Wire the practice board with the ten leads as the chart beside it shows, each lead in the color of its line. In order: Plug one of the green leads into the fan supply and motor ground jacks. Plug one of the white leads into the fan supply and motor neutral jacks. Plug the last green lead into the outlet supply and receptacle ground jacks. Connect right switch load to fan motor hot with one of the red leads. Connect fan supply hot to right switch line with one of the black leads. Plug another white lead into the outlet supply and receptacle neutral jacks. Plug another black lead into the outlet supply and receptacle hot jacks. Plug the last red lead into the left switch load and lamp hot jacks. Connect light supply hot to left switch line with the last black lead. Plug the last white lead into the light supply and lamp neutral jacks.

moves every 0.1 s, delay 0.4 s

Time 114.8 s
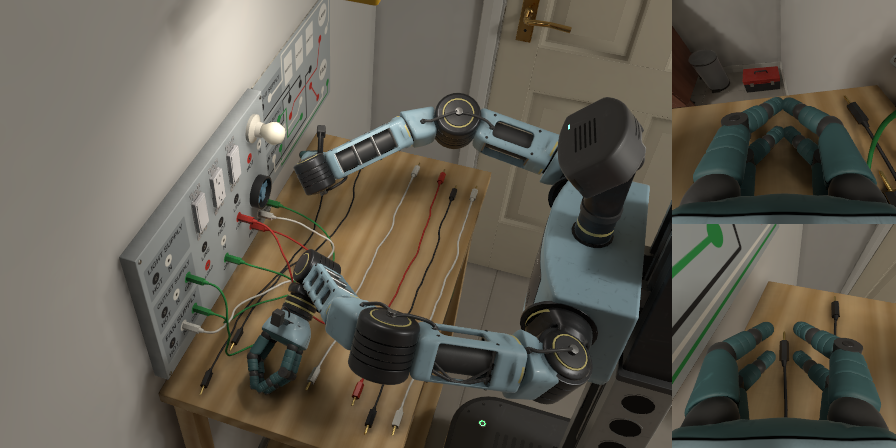C545 R495777574508556582600500491019t519482631i519518631m481518631r481482631e562730549 L470783428458548423412500548000t519506632i519493633m481493632r481507632e519723406

Lt500512499i500489499m500489499r500511499
Lt500511500i500489500m500489500
Lt500506500i500493500m500493500
hold
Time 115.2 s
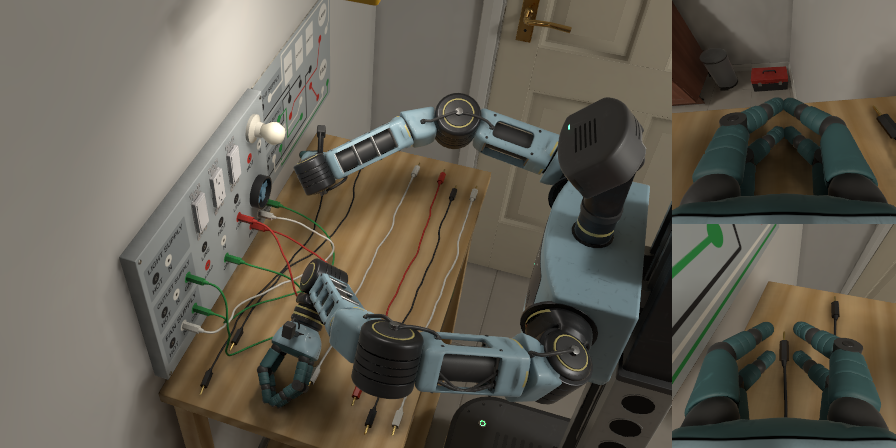C545 R495777574508556582600500491019t519482631i519518631m481518631r481482631e562730549 L474783423462549421410500544000t519507631i519493632m481493631r481507632e519722402

hold
hold
L501497500
L502495501500501500500
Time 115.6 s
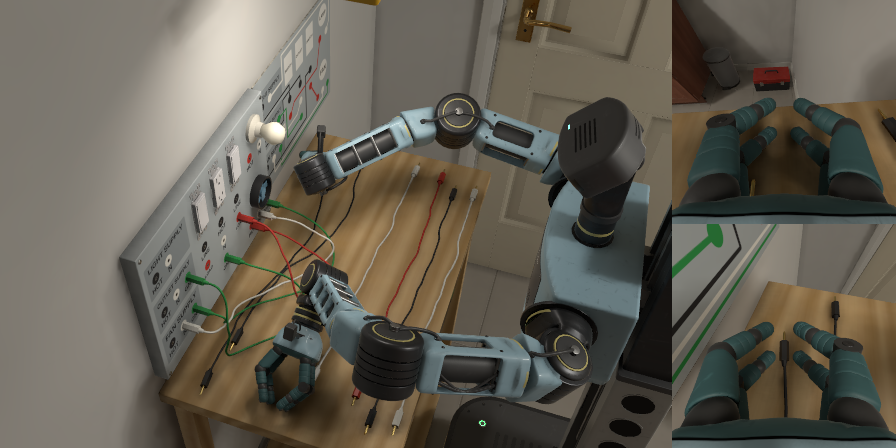C545 R495777574508556582600500491019t519482631i519518631m481518631r481482631e562730549 L474783423463549421410500543020t519518631i519482631m481483631r481517631e519722402

L504492505499504501500
L506490511498507501500
L508492518497509501500
L509496522497510501500
L508498518
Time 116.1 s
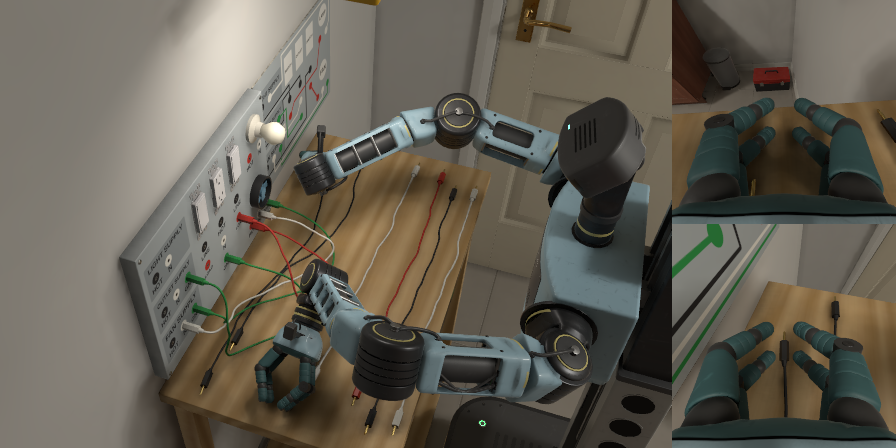C545 R495777574508556582600500491019t519482631i519518631m481518631r481482631e562730549 L475782423461548422410500545020t519518631i519482631m481482631r481518631e519722401

hold
L503499504500502501500
hold
hold
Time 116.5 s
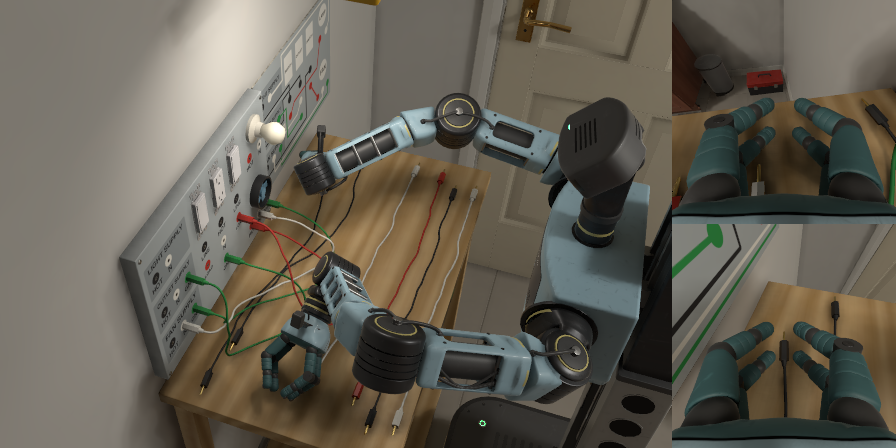C545 R495777574508556582600500491019t519482631i519518631m481518631r481482631e562730549 L477780429453545424415501553020t519518631i519482631m481482631r481518631e519720404

L501500500500500500500
L500500500
L494499500
L486498500500501500500e500498505
